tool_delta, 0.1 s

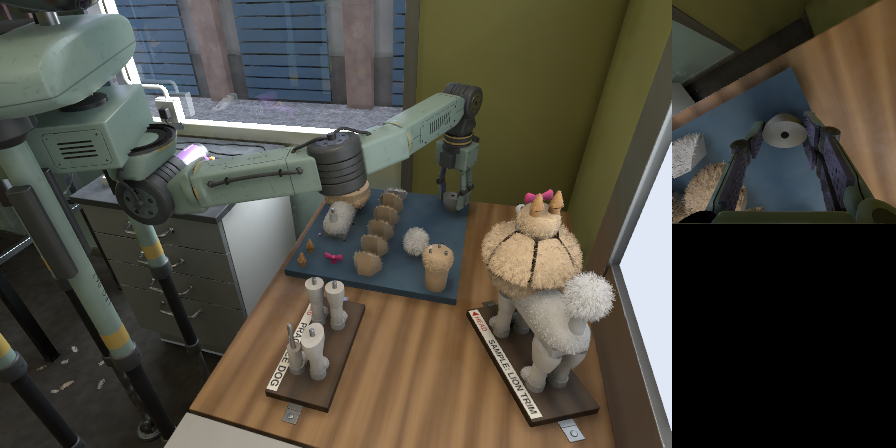R 255 574 908, 1 100 -1, 70 -1 -71, 47. Base. Camera 631, -4 57 82, 100 7 0

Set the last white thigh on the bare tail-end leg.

R499500496500500500497
